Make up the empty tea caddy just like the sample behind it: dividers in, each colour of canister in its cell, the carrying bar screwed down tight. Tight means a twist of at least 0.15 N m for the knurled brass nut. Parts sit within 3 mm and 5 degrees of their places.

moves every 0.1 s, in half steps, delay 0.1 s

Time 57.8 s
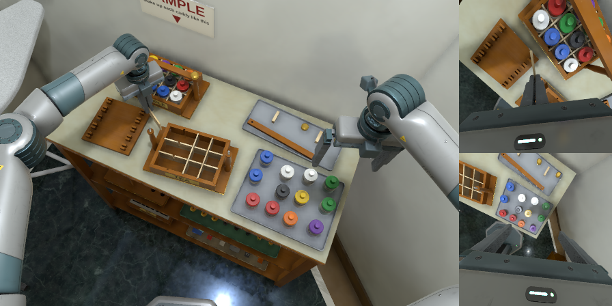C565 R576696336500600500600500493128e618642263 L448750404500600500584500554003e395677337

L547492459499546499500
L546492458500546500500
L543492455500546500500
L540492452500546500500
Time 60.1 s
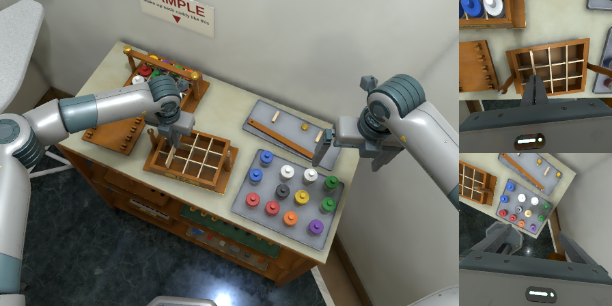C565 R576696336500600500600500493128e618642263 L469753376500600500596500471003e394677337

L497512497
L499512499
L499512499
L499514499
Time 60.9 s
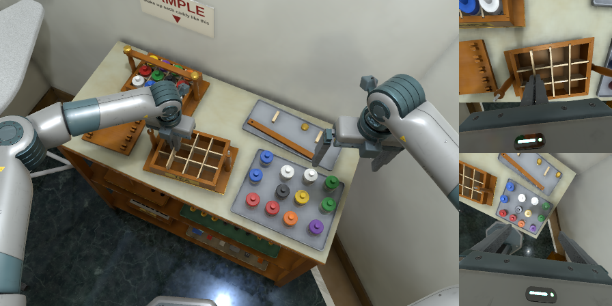C565 R576696336500600500600500493128e618642263 L469757376500600500596500471003e394679337

L499512499
L499512499
L497512497
L497512497
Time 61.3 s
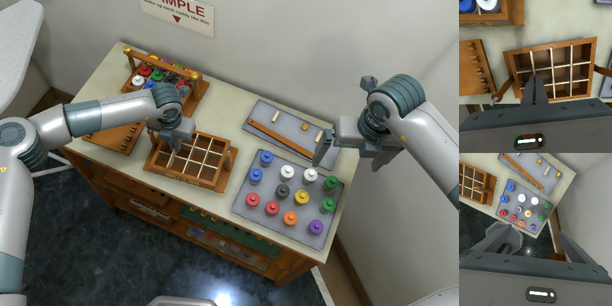C565 R576696336500600500600500493128e618642263 L469760376500600500596500471003e394681337

L497512497
L499512499
L499512499
L499510499
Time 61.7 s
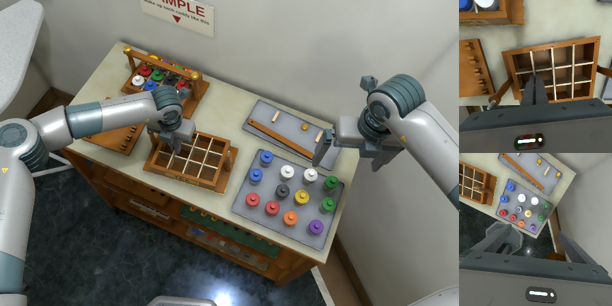C565 R576696336500600500600500493128e618642263 L469762376500600500596500471003e394682337

L499508499
hold
hold
L497500497500500500514
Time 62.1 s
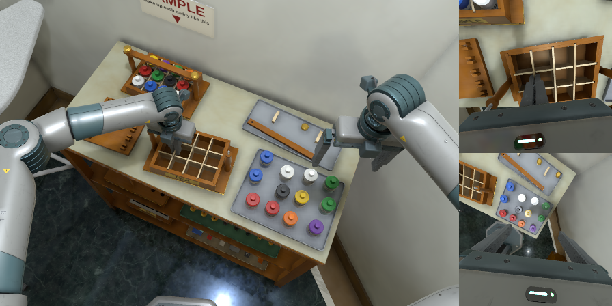C565 R576696336500600500600500493128e618642263 L469764376500600500596500471003e394683337

hold
hold
L499498499
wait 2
R490518499500500500460 L499472499
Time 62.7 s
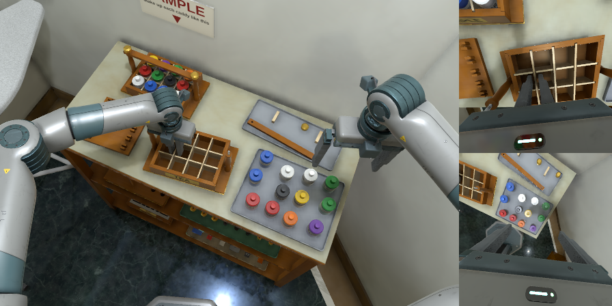C565 R576696336500600500600500493128e618642263 L469764376500600500596500471017e395684337

R480542500500500500460 L496444493
R472578503500500500460 L484416476e477450498
R469602503501500499460 L471406453e459442494
R468618502501500499460 L455408432e437440487
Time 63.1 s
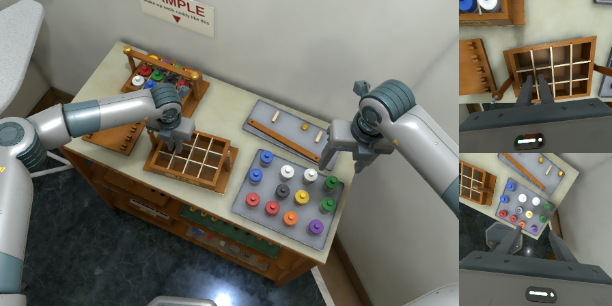C565 R574702336500600500600500493071e618644264 L469757375500600500596500471017e393679337

R466624501500500500483 L446416415
R469626501e498542531 L439426405
R473624502501500501500e496540530 L437432401
R480614500e496536527 L436436400
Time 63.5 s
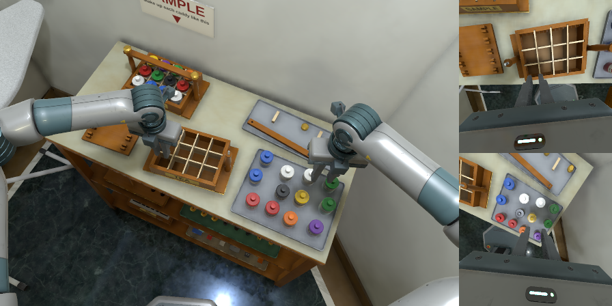C565 R569723337500600499600499493030e618651269 L461743362500600501596501471017e380669334

R486600500 L434438398
R489588500 L436438397
R490578499 L436438397
R493566499 L434438398
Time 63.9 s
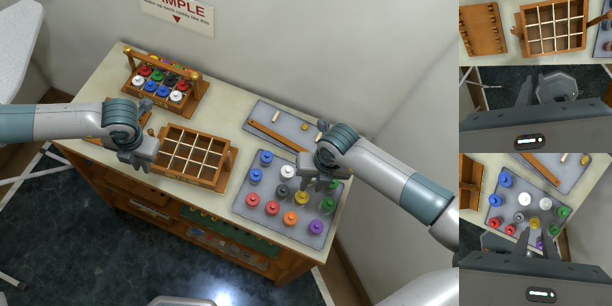C565 R566742337500600500600500493030e618657272 L450732345500600501596500471017e366662328

R496552499 L434438398e428462456
R499532499 L434438398497500500500e434460453
L436440397e435462452
L437446401e441468452
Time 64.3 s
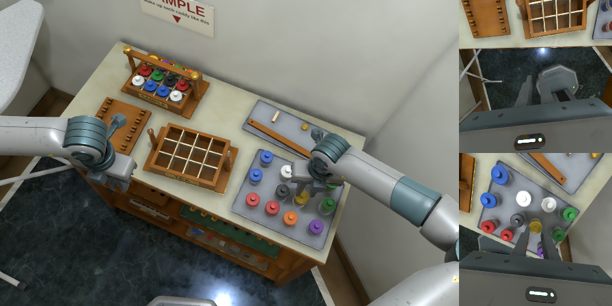C565 R565752337500600500600500493030e618661274 L439722329500600501596500471017e354655321

L441456408e448476456
L455474426e458486466
L466490446
L481500468
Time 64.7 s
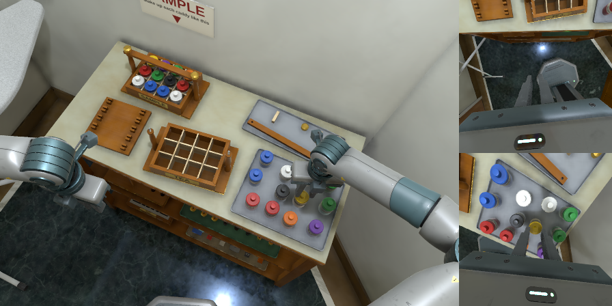C565 R565753337500600500600500493030e618662274 L429714312500600501596500471017e343650312

hold
hold
hold
hold
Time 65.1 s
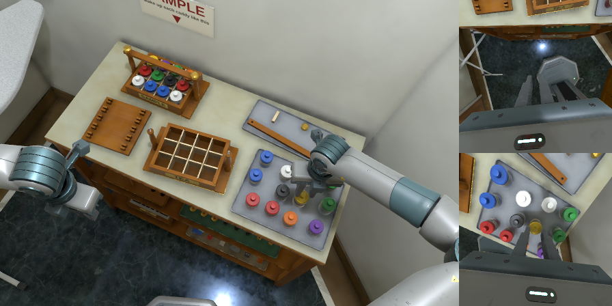C565 R565753337500600500600500493030e618662274 L427714309500600500596500471017e342650311

hold
hold
R498496496
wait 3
R499510499
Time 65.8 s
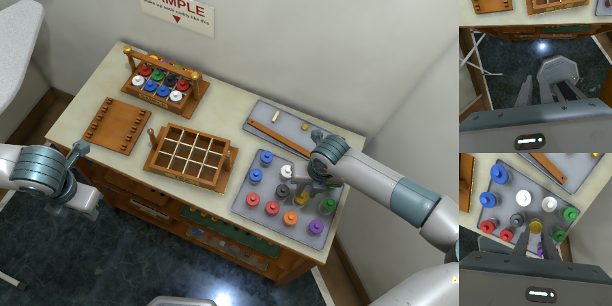C565 R565752337500600500600500493030e618662274 L427714309500600500596500471017e343650311

R497522500
R499528499e493506513
R499524499
R499514499
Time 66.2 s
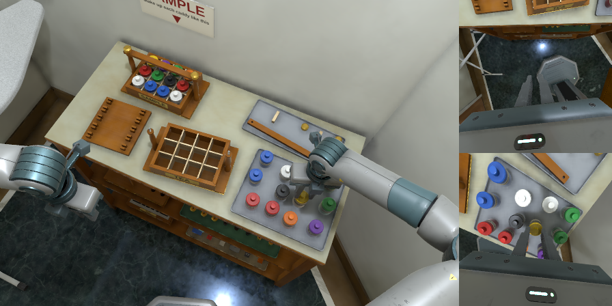C565 R565756337500600500600500493030e618663275 L427714309500600500596500471017e343650311

R498508496
hold
R499500499
hold
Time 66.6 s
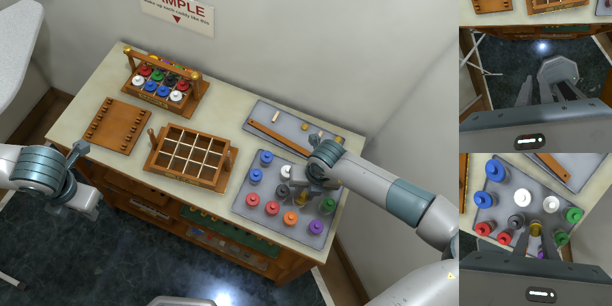C565 R565758337500600500600500493030e618663276 L427714309500600500596500471017e343650311

R499498499500500500470
hold
hold
hold
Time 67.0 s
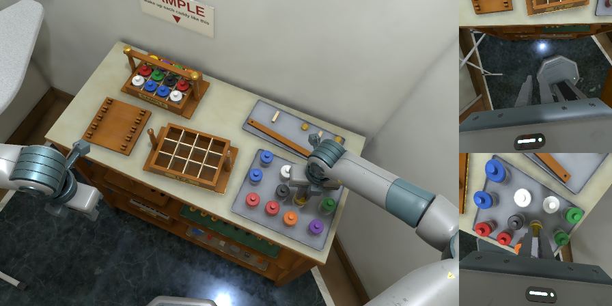C565 R565758337500600500600500493014e618663276 L427714309500600500596500471017e343650311

R499484499
R499462499
R494430503
R486404509
R468394525e475452523
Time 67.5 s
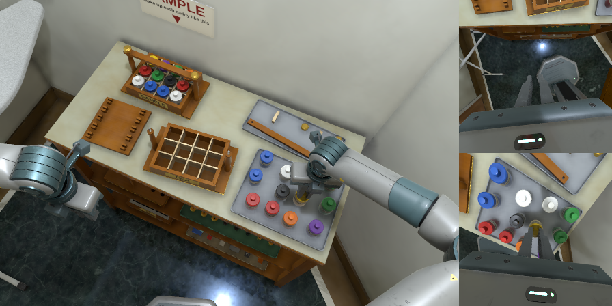C565 R565753337500600500600500493014e618661275 L427714310500600500596500471017e343650311

R447404544e456446549
R425428561e438452573
R410454571e423464589
R398476574e414476595
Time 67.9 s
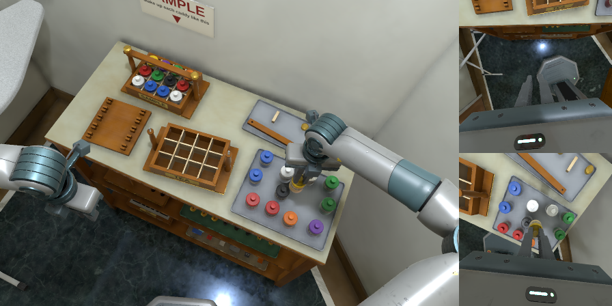C565 R558737344500600500600500493014e612653281 L427714309500600500596500471017e343650311

R394490573e410486594
R393496572e407494591
R391500570e403498587
R388500567e399500583
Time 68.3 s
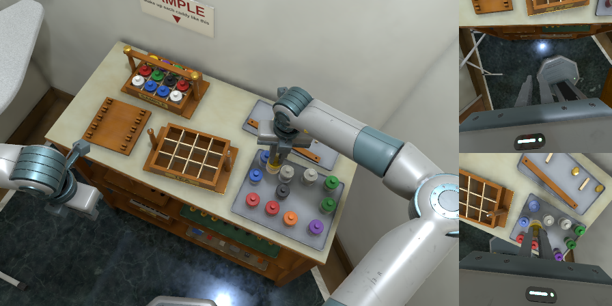C565 R540734357500600499600500493014e597649296 L427714310500600500596500471017e343650311

R387500563e396504577
R385500559e393506572
R384500558
R382500553
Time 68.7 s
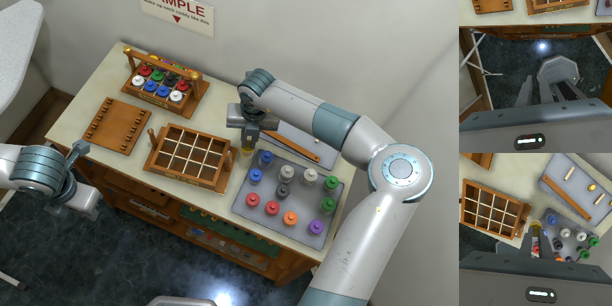C565 R521735369500600499600500493014e580649310 L427714310500600500596500471017e343650311

R381502552
R379500548
R379500545e376518545
R378502541e372518538
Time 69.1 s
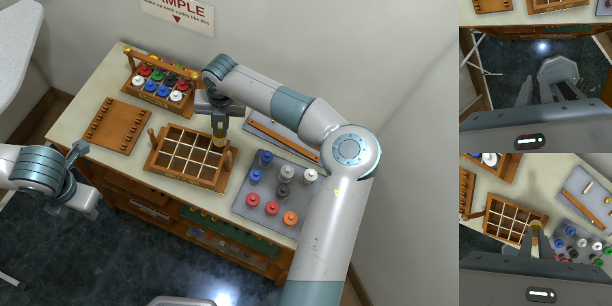C565 R501735378500600499600500493014e561652320 L427714310500600500596500471017e343650311

R378504538
R382512534
R390518528
R411526520
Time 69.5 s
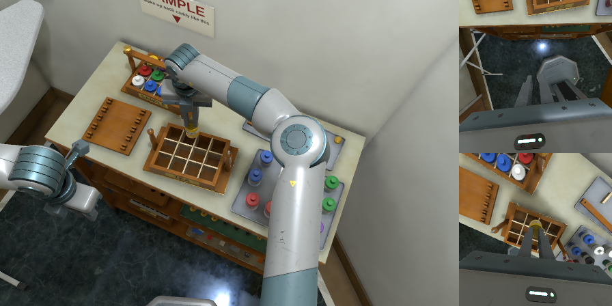C565 R480736386500600499600500493014e539655326 L427714309500600500596500471017e343650311

R439532511
R469528506
hold
R497504500
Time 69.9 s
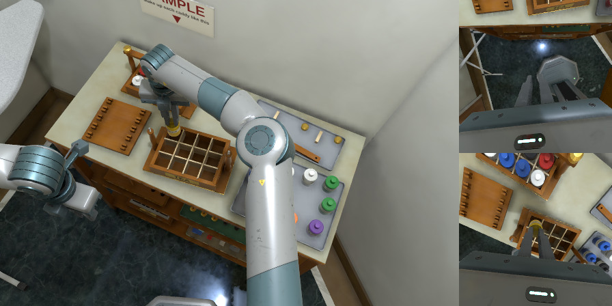C565 R467741389500600499600500493014e526661328 L427714310500600500596500471017e343650311

hold
hold
hold
R503498497
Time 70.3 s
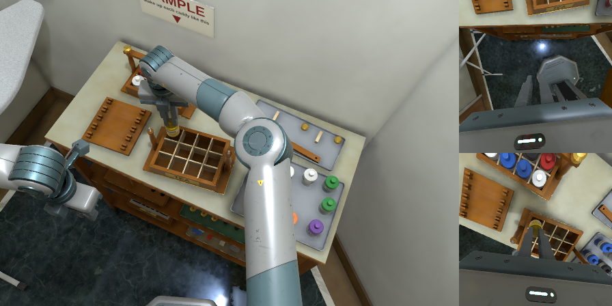C565 R466742389500600500600500493014e525661328 L427714309500600500596500471017e343650311

hold
R506498497
R507498496
hold
hold
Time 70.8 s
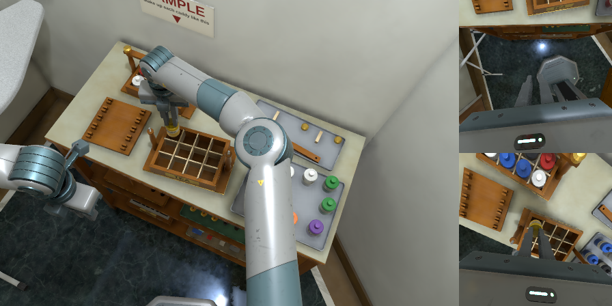C565 R467742389500600500600500493014e526661328 L427714310500600500596500471017e343650311

hold
R503508497
R503518497
R503534497
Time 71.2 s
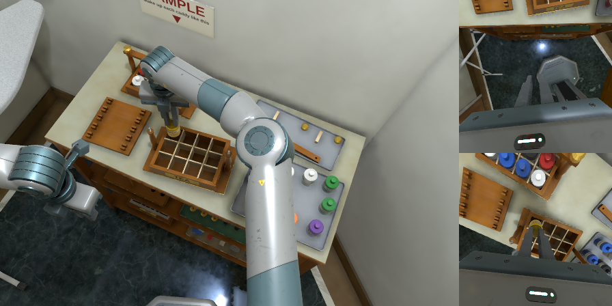C565 R467743389500600500600500493014e526661328 L427714309500600500596500471017e343650311

R503544497
R503550497
R501550499
R500540497
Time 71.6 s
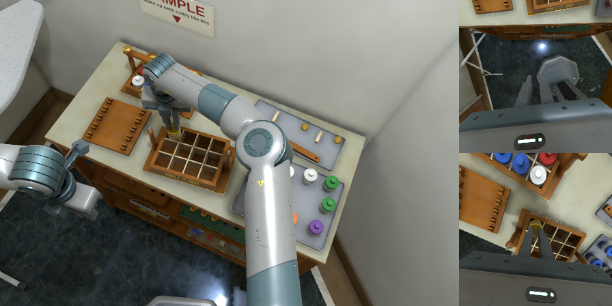C565 R467750389500600500600500493014e526666328 L427714310500600500596500471017e343650311

R501528499
R503514497
R503508497
hold
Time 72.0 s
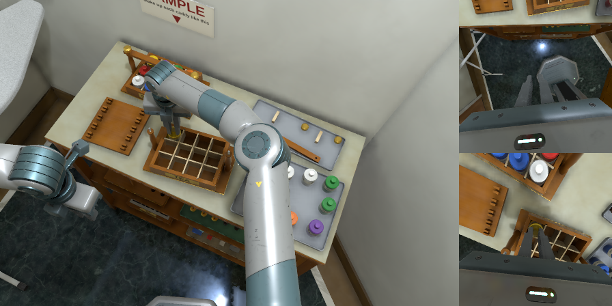C565 R467756389500600500600500493014e525669329 L427714310500600500596500471017e343650311

R503502497500500500513
hold
hold
hold
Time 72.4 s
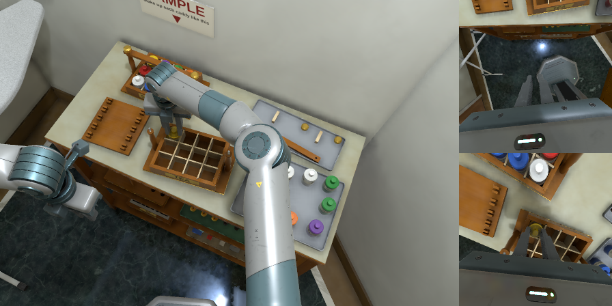C565 R467757389500600500600500493027e526670329 L427714310500600500596500471017e343650311

hold
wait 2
R505472491500500500503
R514448483e514462497
R536438457
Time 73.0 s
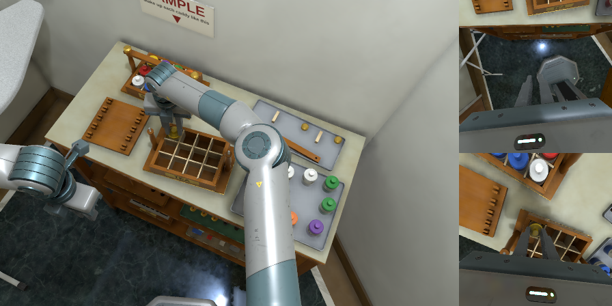C565 R468756389500600500600500493030e526669329 L427714310500600500596500471017e343650311

R561450428
R582468409
R590482400
R595490400
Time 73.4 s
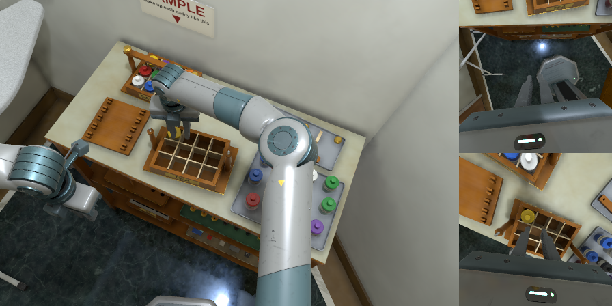C565 R476747379500600501600500493030e540658326 L427714309500600500596500471017e343650311

R597496402
R601498403e615478458
R603498404e612478452
R604498409e609482447
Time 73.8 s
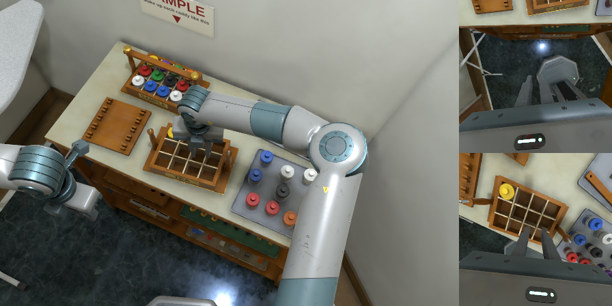C565 R492746363500600501600500493030e561652320 L427714310500600500596500471017e342650311

R607498411e608488443
R610502414e608496437
R610504417e607500431
R606514424e598510433
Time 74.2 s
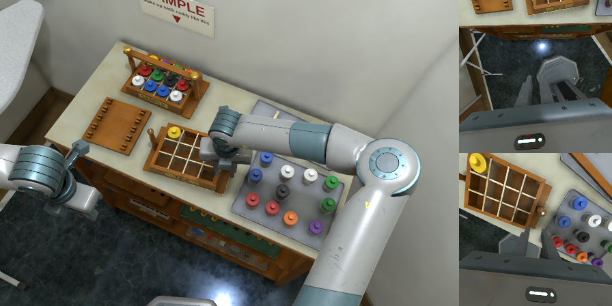C565 R510746348500600501600500493030e580649310 L427714309500600500596500471017e342650311

R595520436e588516437
R573530453e560522458
R546532469
R522526483
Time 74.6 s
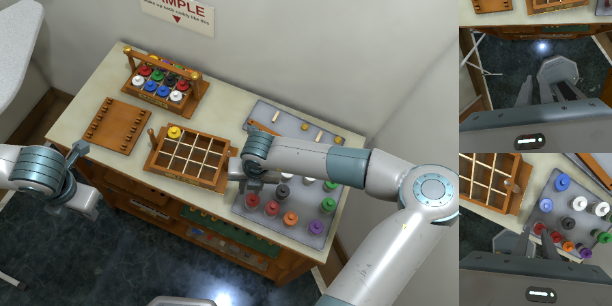C565 R526749337499600501600501493030e596651298 L427714309500600500596500471017e342650311

hold
hold
hold
hold
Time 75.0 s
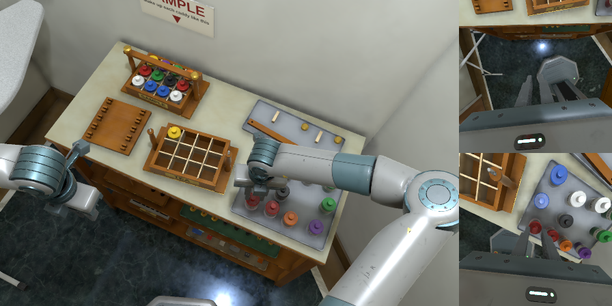C565 R529753335500600500600500493030e598653297 L427714309500600500596500471017e343650311

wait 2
R497498500
hold
R497498500
hold
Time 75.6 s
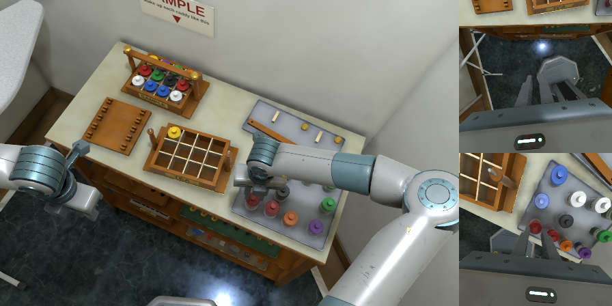C565 R529753335500600500600500493030e598653297 L427714309500600500596500471017e343650311

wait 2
R499510499
R499522499
R500528497
R501524499
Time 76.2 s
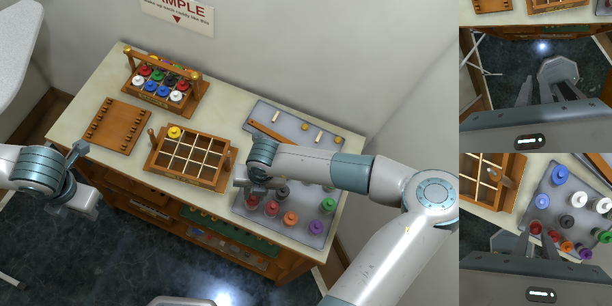C565 R528754335500600500600500493030e597654298 L427714309500600500596500471017e343650311

R501516499
R500510497
hold
hold
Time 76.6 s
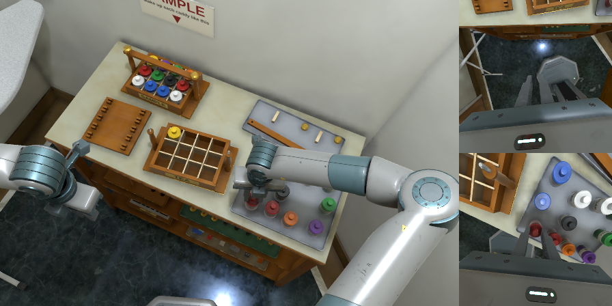C565 R528758335500600500600500493030e597656299 L427714309500600500596500471017e343650311

hold
R500498500500500500470
hold
hold
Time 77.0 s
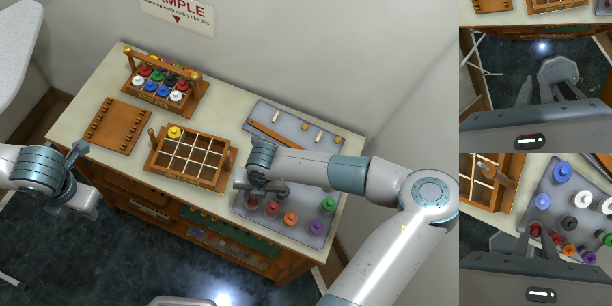C565 R528758335500600500600500493016e597656299 L427714309500600500596500471017e343650311

R500498497
R500494497
R500472497
R496448502
R472428515e477458506
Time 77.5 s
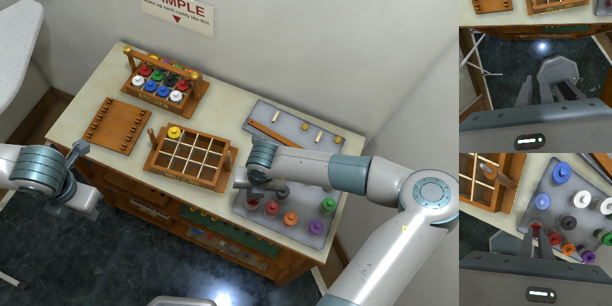C565 R529756335500600500600500493015e597656299 L427714310500600500596500471017e343650311

R444424532e448452528
R416436553
R400454564
R390470569
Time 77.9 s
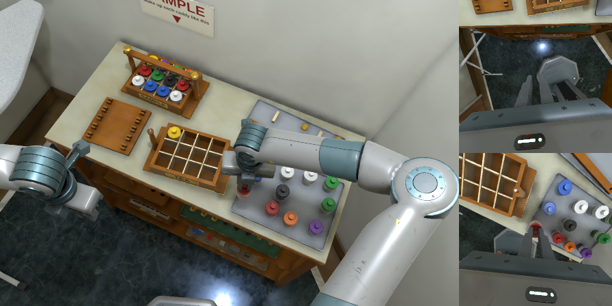C565 R517744343500600499600500493015e587648305 L427714309500600500596500471017e343650311

R388478570
R387482569e390500560
R387482569e387502555
R388482570e384506549
